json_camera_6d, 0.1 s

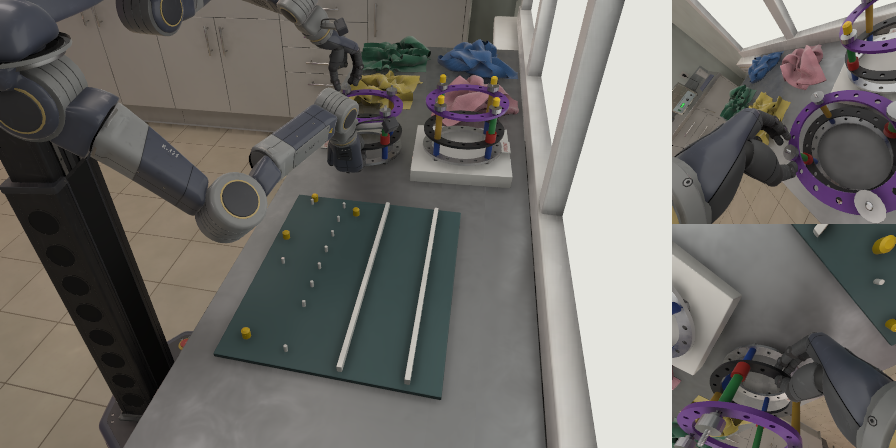R 54 -176 1176, 20 -34 92, -2 93 35, 0, tips 15 39 123, 24 53 125, 6 53 126, -10 43 56, -22 42 51. L 23 -344 1234, 5 79 61, -73 45 -52, 35, tips 15 -22 124, 24 -72 126, 6 -72 126, -10 -40 66, -21 -39 60. Base. Camera 641, -4 -79 -62
{"right": {"position": [0.054, -0.176, 1.176], "rotation": [0.979, 0.086, -0.182, -0.016, 0.935, 0.354], "gripper": 0.000, "thumb": [0.015, 0.039, 0.123], "index": [0.024, 0.053, 0.125], "middle": [0.006, 0.053, 0.126], "ring": [-0.010, 0.043, 0.056], "little": [-0.022, 0.042, 0.051]}, "left": {"position": [0.023, -0.344, 1.234], "rotation": [0.684, 0.420, -0.597, -0.728, 0.449, -0.518], "gripper": 0.035, "thumb": [0.015, -0.022, 0.124], "index": [0.024, -0.072, 0.126], "middle": [0.006, -0.072, 0.126], "ring": [-0.010, -0.040, 0.066], "little": [-0.021, -0.039, 0.060]}, "base": [0.000, 0.000, 0.000]}

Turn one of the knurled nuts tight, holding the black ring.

{"right": {"position": [0.054, -0.176, 1.176], "rotation": [0.980, 0.086, -0.181, -0.017, 0.936, 0.352], "gripper": 0.000, "thumb": [0.016, 0.067, 0.110], "index": [0.021, 0.043, 0.120], "middle": [0.004, 0.030, 0.110], "ring": [-0.010, 0.043, 0.056], "little": [-0.022, 0.042, 0.051]}, "left": {"position": [0.023, -0.344, 1.235], "rotation": [0.940, 0.173, -0.292, -0.337, 0.588, -0.735], "gripper": 0.035, "thumb": [0.015, -0.022, 0.124], "index": [0.024, -0.071, 0.125], "middle": [0.006, -0.071, 0.126], "ring": [-0.010, -0.040, 0.066], "little": [-0.021, -0.039, 0.060]}, "base": [0.000, 0.000, 0.000]}
